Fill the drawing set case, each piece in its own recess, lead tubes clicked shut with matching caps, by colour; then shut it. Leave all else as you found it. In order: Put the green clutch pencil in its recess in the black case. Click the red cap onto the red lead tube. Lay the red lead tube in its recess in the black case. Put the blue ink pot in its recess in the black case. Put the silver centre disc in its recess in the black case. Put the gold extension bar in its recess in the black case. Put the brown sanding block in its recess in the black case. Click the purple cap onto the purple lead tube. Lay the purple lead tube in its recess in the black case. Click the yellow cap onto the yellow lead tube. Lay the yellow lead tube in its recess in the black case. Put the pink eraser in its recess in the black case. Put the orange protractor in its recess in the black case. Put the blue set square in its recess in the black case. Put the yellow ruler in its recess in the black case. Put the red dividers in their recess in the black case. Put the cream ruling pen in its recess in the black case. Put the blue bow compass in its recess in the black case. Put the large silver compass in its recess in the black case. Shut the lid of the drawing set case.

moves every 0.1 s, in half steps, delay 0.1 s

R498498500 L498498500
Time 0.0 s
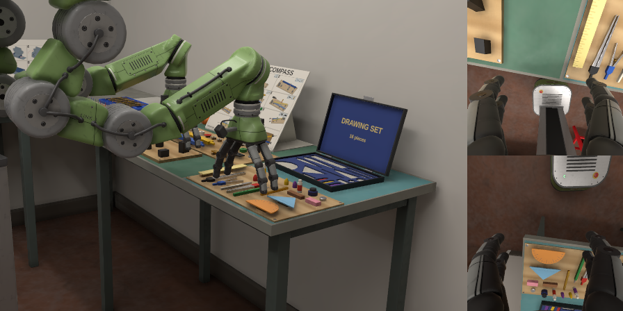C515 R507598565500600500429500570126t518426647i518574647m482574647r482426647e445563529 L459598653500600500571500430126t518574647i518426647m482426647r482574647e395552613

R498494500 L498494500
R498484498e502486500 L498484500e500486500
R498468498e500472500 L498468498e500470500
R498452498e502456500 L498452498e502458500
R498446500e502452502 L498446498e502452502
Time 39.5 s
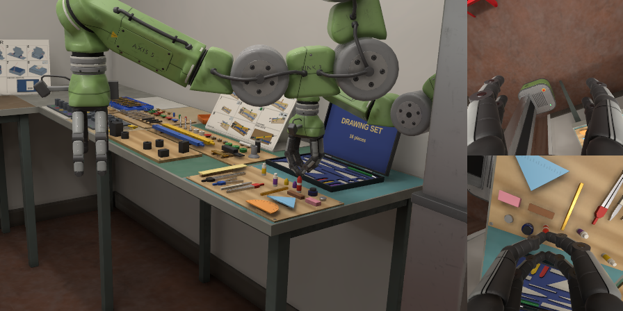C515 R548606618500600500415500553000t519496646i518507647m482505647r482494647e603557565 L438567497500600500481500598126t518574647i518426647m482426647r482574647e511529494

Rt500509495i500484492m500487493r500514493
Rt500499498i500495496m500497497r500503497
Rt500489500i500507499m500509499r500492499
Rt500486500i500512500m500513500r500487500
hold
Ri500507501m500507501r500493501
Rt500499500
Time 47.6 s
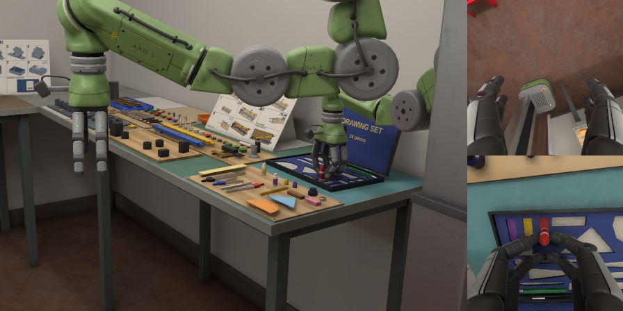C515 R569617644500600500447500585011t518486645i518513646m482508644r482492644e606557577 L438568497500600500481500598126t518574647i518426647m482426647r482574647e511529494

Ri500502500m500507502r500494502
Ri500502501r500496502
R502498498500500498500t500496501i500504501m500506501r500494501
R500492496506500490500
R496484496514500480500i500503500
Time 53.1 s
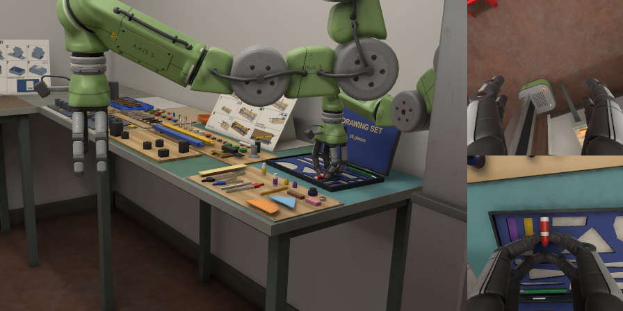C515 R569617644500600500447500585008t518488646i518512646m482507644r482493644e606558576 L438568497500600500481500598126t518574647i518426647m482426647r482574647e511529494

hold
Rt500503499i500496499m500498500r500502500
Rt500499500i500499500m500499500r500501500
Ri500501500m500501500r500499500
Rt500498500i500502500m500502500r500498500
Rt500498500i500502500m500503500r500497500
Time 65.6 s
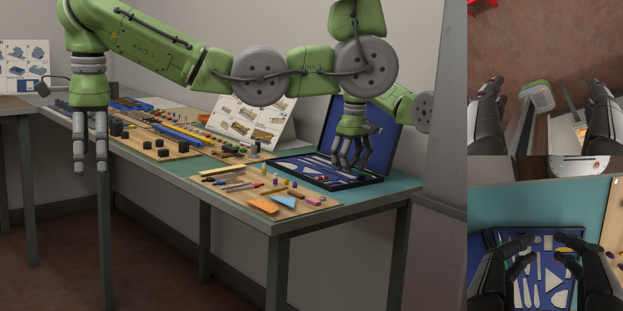C515 R581609633500600501413501450029t518477646i518522646m482522646r482477646e615556565 L438568497500600500481500598126t518574647i518426647m482426647r482574647e511529494

R476500462500542500500
R480504466500530500500
R488510478498516502500
R494514488498506502500
hold
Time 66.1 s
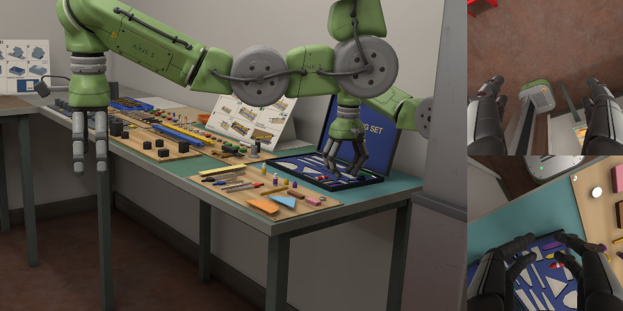C515 R576610625500600500403500476029t518477646i518522646m482522646r482477646e615558559 L438568497500600500481500598126t518574647i518426647m482426647r482574647e511529494

R502502498
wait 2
Ri500501501m500501501
Rt500493503i500508503m500508503r500492503
Rt500477505i500524505m500524505r500476505
Rt500460503i500540502m500540502r500460503
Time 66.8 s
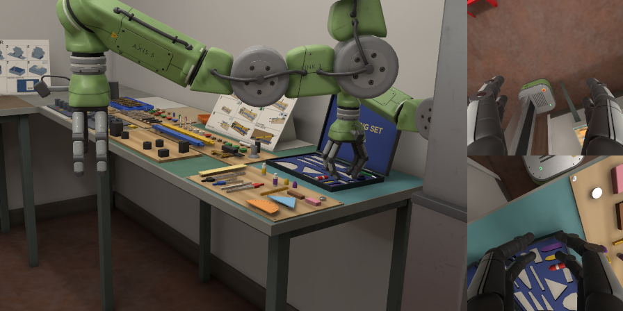C515 R576611624500600500403500476037t518473648i518526648m482526648r482474648e615558559 L438568497500600500481500598126t518574647i518426647m482426647r482574647e511529494

Rt500461499i500543498m500543498r500457498
Rt500470495i500531495m500531495r500469495
hold
hold
hold
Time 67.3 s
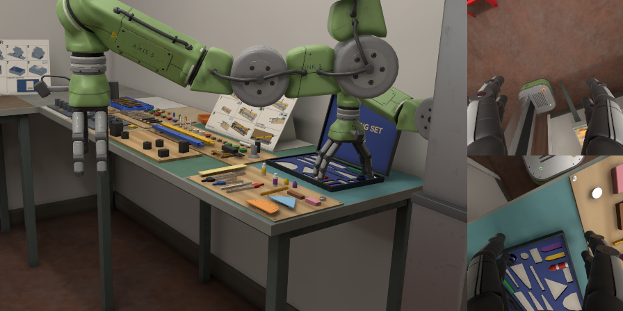C515 R576611624500600500403500476126t518427647i518573647m482573647r482427647e615558559 L438568497500600500481500598126t518574647i518426647m482426647r482574647e511529494

hold
R502496500
R502492500
R502486498t500501500
R500482496t500504500i500497500m500497500r500503500
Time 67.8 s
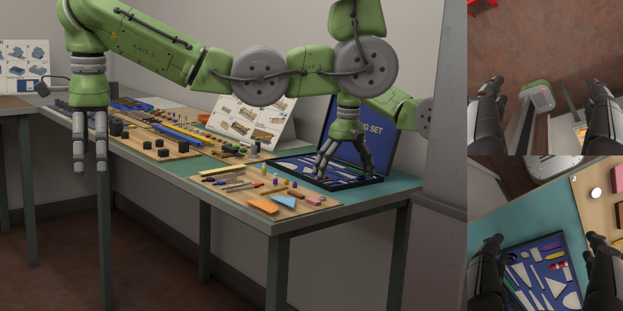C515 R576610625500600500403500476126t518425646i518574647m482574646r482426646e615558559 L438568497500600500481500598126t518574647i518426647m482426647r482574647e511529494

R498480492t500509500i500491500m500491500r500509500
R494482488500502500500t500512500i500488500m500488500r500512500
R490488482500508500500t500511500i500489500m500488500r500512500
R488494480500516500500t500508500i500489500m500489500r500511500
R488502478500522500500t500506500i500489500m500488500r500512500
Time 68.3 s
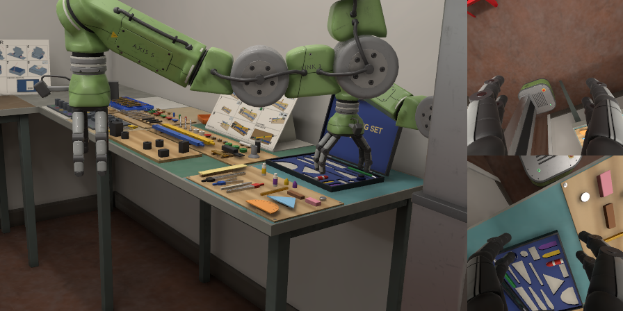C515 R574606622500600500402500480106t518439647i518561647m482561647r482439647e615557558 L438568497500600500481500598126t518574647i518426647m482426647r482574647e511529494

R488504478500526500500t500505500i500489500m500488500r500512500
R488508476500528500500t500505500i500489500m500489500r500512500
R486510474500528500500t500507500i500489496m500488495r500512495
R486510474500530500500t500508500i500489492m500488490r500512490
R486510474500530500500t500509500i500488487m500488486r500512485
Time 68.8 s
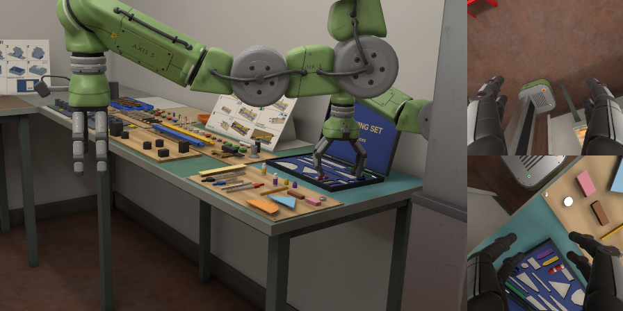C515 R570608616500600500400500503079t518448647i518544645m482542645r482458645e616559556 L438568497500600500481500598126t518574647i518426647m482426647r482574647e511529494

R486510476500528502500t500509496i500488487m500489488r500511488
R486512476498526502500t500509493i500489491m500489493r500510493
R488510478498526502500t500509490i500490496m500490497r500510498
R490510480500524500500t500512487i500491499m500494499r500506499
R490508482500522500500t500511491i500495500m500494500r500505500
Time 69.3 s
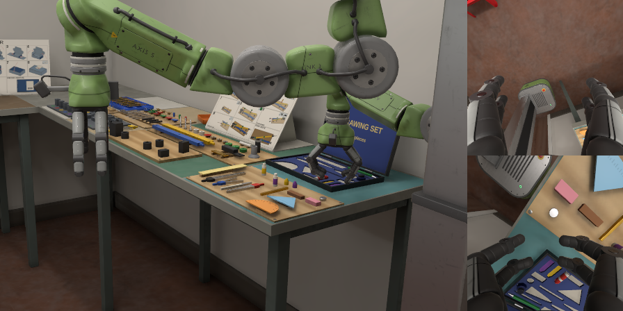C515 R566610610500600500404500528047t518463638i518527631m482525631r482475631e617561554 L438568497500600500481500598126t518574647i518426647m482426647r482574647e511529494

R490508484500522500500t500509495i500495500m500495500r500505500
R492508484500520502500t500506498i500496500
R494508484500518502500t500505499
R494508486500516500500t500506500
R494506488500514500500t500503500i500498499m500497499r500502499
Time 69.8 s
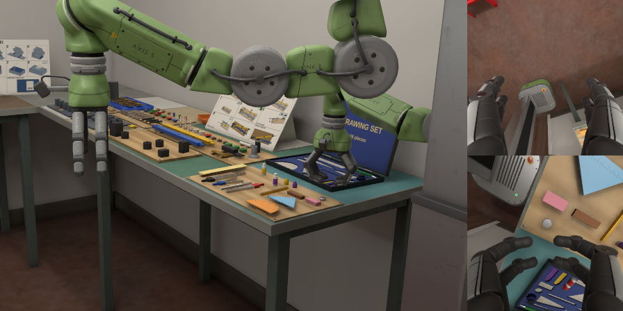C515 R563613606500600500410500545028t518476631i518520631m482520631r482480631e617562552 L438568497500600500481500598126t518574647i518426647m482426647r482574647e511529494

R494508488500512500500t500503499i500496498m500496498r500504498
R496508488500510500500t500500499i500500499m500499500r500501500
R496510490500508500500t500502500i500501500m500501500r500499500
R498510492i500502501m500502501r500498501
R498510494
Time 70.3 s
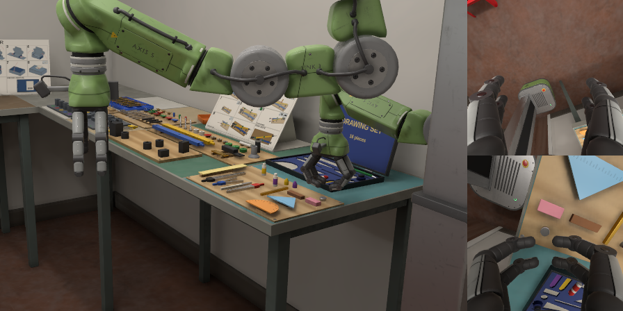C515 R561615603501600500415500553023t518480630i518518630m482518630r482482630e618563552 L438568497500600500481500598126t518574647i518426647m482426647r482574647e511529494

R500508496
R502506498
R502504500
hold
hold
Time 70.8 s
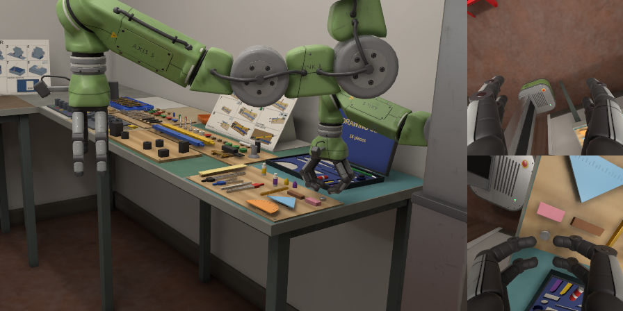C515 R561617603500600500415500553022t518481631i518519630m482519631r482481631e618563551 L438568497500600500481500598126t518574647i518426647m482426647r482574647e511529494

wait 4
R504510500
R504522500
R502526500
R502522500500500502500
R502516498
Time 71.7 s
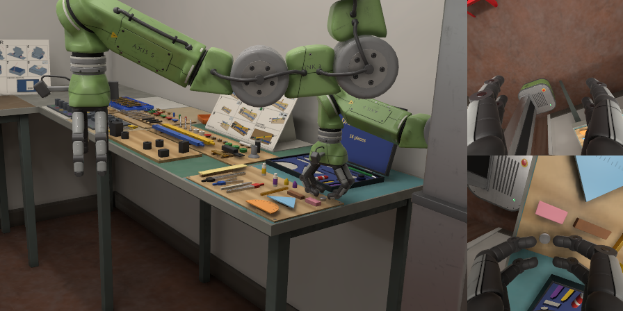C515 R561621603500600500415500553022t518481631i518519630m482519631r482481631e618564551 L438568497500600500481500598126t518574647i518426647m482426647r482574647e511529494

R504508500
hold
R502502498m500501500
R502502498t500503500i500497500m500497500r500503500
Rt500505500i500495500m500495500r500505500
hold
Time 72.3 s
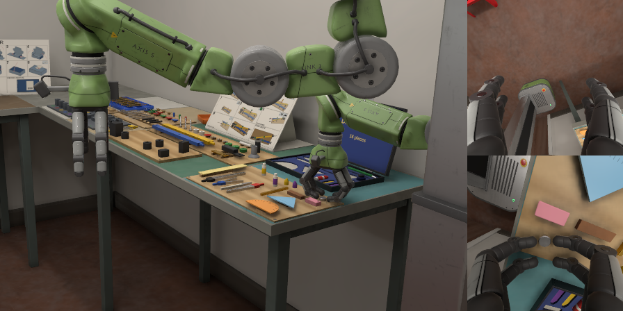C515 R561623603500600500415500553020t518482630i518518630m482518630r482482631e618564551 L438568497500600500481500598126t518574647i518426647m482426647r482574647e511529494

Rt500499500i500499500m500499500r500501500
Rt500500499i500498499m500499499r500503498
hold
Rm500499499
Rt500501500i500498500m500499500
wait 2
R502498498m500499500r500503499
R502496498
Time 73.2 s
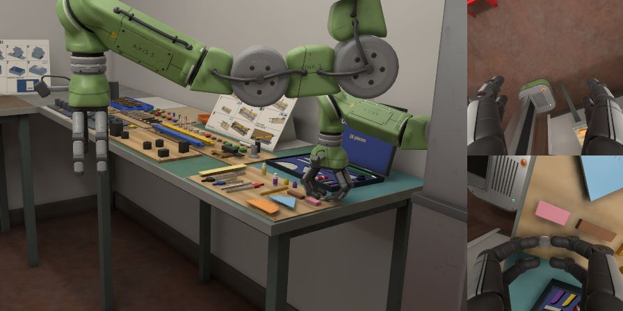C515 R561623603500600500415500553015t518484630i518516630m482514629r482484630e618564551 L438568497500600500481500598126t518574647i518426647m482426647r482574647e511529494

R502488500
R502482502t500502500i500497499
R506472508500494500500m500499500r500501500
R510468516500484500500r500501500
R514474528500466500500t500502499
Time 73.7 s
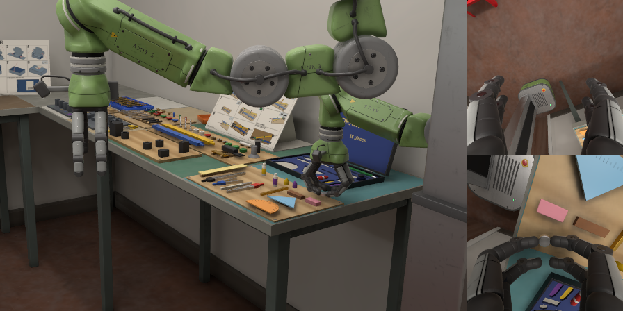C515 R562618604500600500413500550015t518484630i518515630m482513629r482487629e618563551 L438568497500600500481500598126t518574647i518426647m482426647r482574647e511529494

R518484536500448500500t500503499i500497499m500499500r500501500
R520492540500434500500
R520496542502426500500
R522498544502424500500
R522498544500424498500
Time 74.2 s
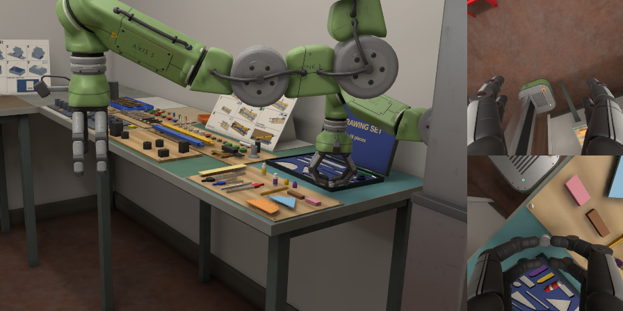C515 R566616613499600500400499501014t518485630i518515630m482512629r482488629e616562554 L438568497500600500481500598126t518574647i518426647m482426647r482574647e511529494

R524498542500424498500
R522498542502424500500
R522500544502424500500
R522500544500424500500
R522500542500426500500
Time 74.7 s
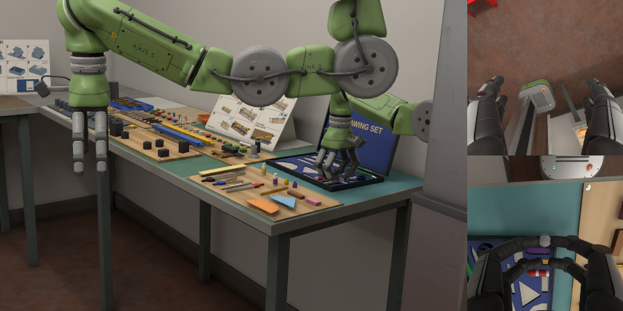C515 R571616625500600500421500438014t518485630i518515630m482512629r482488629e614560560 L438568497500600500481500598126t518574647i518426647m482426647r482574647e511529494

R520498540502430500500
R518500534502438500500
R516502530500448500500
R514502526500458500500
R514502522500466500500
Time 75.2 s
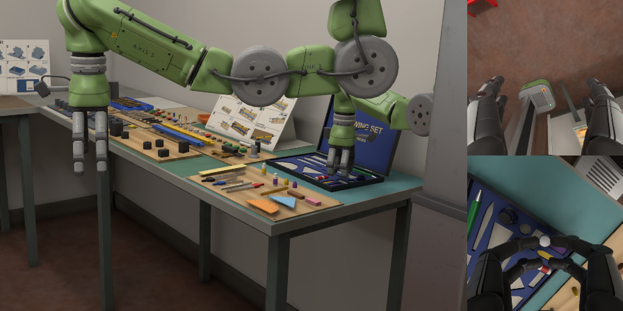C515 R576616634500600499465499406014t518485630i518515630m482512629r482488629e612557566 L438568497500600500481500598126t518574647i518426647m482426647r482574647e511529494

R510506518502480500500
R508508512502492500500
R506508506
hold
hold
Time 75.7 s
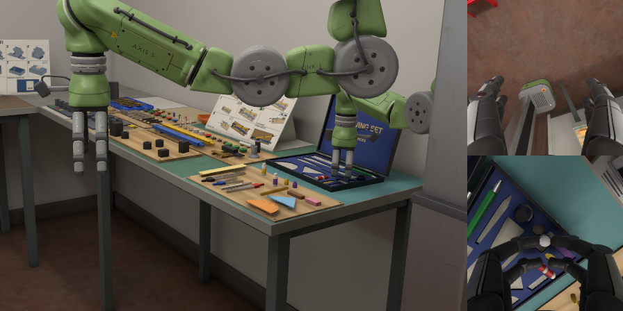C515 R578618637500600500477500403014t518485630i518515630m482512629r482488629e612557568 L438568497500600500481500598126t518574647i518426647m482426647r482574647e511529494

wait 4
R508500504
R516502508
R518506508
R514510506
R510512504
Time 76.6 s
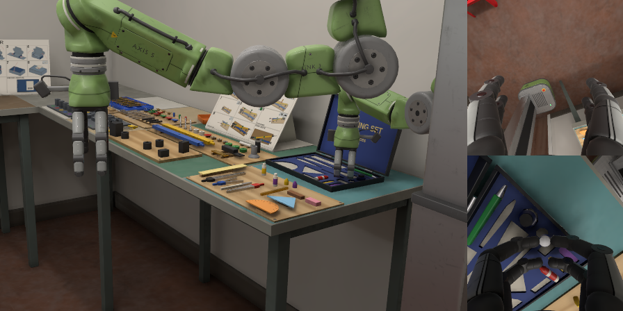C515 R580619639500600500477500403014t518485630i518515630m482512629r482488629e613557569 L438568497500600500481500598126t518574647i518426647m482426647r482574647e511529494

R506510502
R502506500
R502504498t500501499i500497499
Rt500501500i500499500
Rt500499500i500501500m500501500r500499500
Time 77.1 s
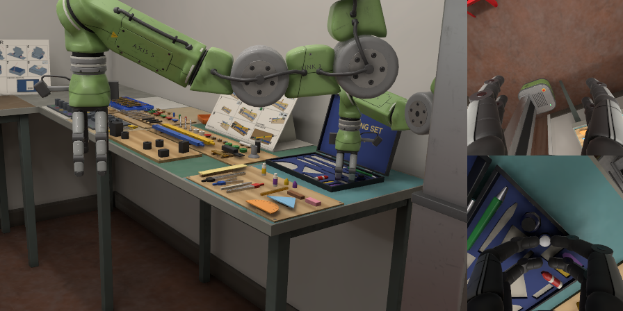C515 R581621639500600500477500403014t518485630i518515631m482512629r482488629e613557569 L438568497500600500481500598126t518574647i518426647m482426647r482574647e511529494

Rt500499500i500502500m500502500r500498500
Rt500498500i500502500m500503500r500497500
Rt500497500i500503500m500503500r500497500
Ri500503500m500503500r500497500
Ri500504500
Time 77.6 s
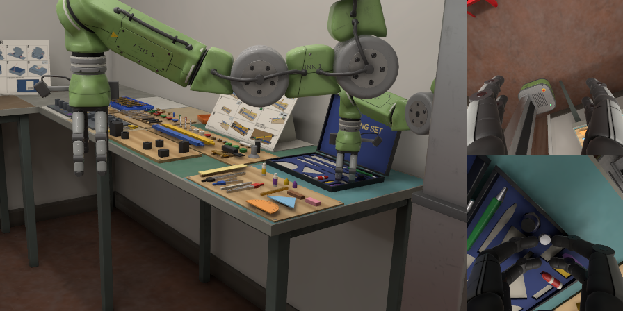C515 R581621639500600500477500403019t518482631i518517631m482514629r482485629e613557569 L438568497500600500481500598126t518574647i518426647m482426647r482574647e511529494

hold
Ri500503500
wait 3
R502486500i500501501
R498470498500498500500t500504500i500499501m500499501r500501501
R484454490500494500500t500505500i500496500m500498501r500502501
R464450480500486500500i500495500
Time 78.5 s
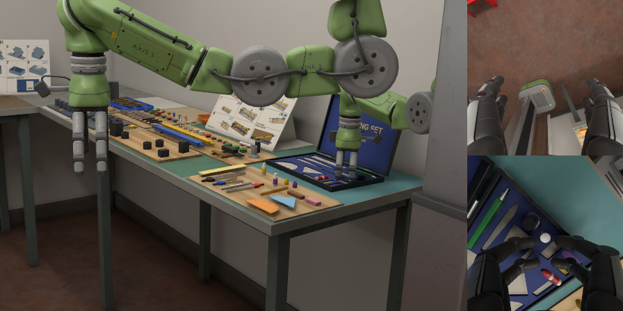C515 R581618639500600500477500403024t518481631i518521631m482516629r482484630e613557569 L438568497500600500481500598126t518574647i518426647m482426647r482574647e511529494

R438462466500470500500i500495500
R416480453500456500500t500500499i500499499m500499499r500502499
R402492445498448500500t500501499i500498499m500497499r500503499
R398498445498448502500t500500499m500499500r500501500
R400500447500448502500i500497499m500498499r500502499
